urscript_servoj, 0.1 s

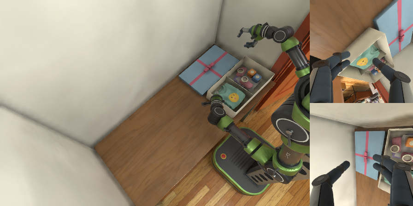R joints 15 -15 129 25 -45 152, 518 -282 317, 53 0 -85, -84 -10 -53, 54, tips 0 -36 145, 12 35 146, -12 35 146. L joints -2 -23 109 64 -53 117, 391 66 157, 16 -47 -87, 67 -59 44, 52, tips 0 35 145, 12 -34 146, -12 -34 147. Torso joints 757. Base. Camera 160 585 1257, 41 -19 -89, -66 -73 -15
servoj([0.2564, -0.2641, 2.2451, 0.4402, -0.7926, 2.6595]) # right
rq_move(146) # right
set_thumb([0.000, -0.036, 0.145]) # right
set_index([0.012, 0.035, 0.146]) # right
set_middle([-0.012, 0.035, 0.146]) # right
servoj([-0.0373, -0.4022, 1.9107, 1.1208, -0.9212, 2.0444]) # left
rq_move(149) # left
set_thumb([0.000, 0.035, 0.145]) # left
set_index([0.012, -0.034, 0.146]) # left
set_middle([-0.012, -0.034, 0.147]) # left
set_torso([0.757])
set_base([0.000, 0.000, 0.0000])

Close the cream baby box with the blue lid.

servoj([0.2558, -0.2640, 2.2449, 0.4390, -0.7924, 2.6603]) # right
set_thumb([0.000, -0.036, 0.146]) # right
servoj([0.2075, -0.3903, 1.8199, 1.2241, -1.0192, 1.9764]) # left
set_index([0.012, -0.034, 0.147]) # left
set_base([0.000, 0.000, -0.0001])
